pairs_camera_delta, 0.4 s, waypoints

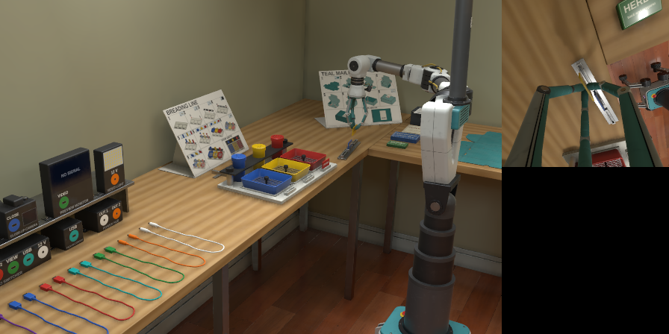R 479 -186 2889, 0 93 36, 11 35 -93, 1, tips 0 -7 198, 8 4 200, -5 1 198. Base. Camera 1794, 0 -93 -35

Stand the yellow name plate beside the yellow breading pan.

position x=-53 y=+1 z=-107 rotation rx=-0.1 ry=-0.1 rz=+0.3 grip=-1 thumb thumb_x=+0 thumb_y=+8 thumb_z=-3 index index_x=-15 index_y=-10 index_z=-7 middle middle_x=+12 middle_y=-3 middle_z=-4 | base forward=+0 left=+0 turn_left=+0.0
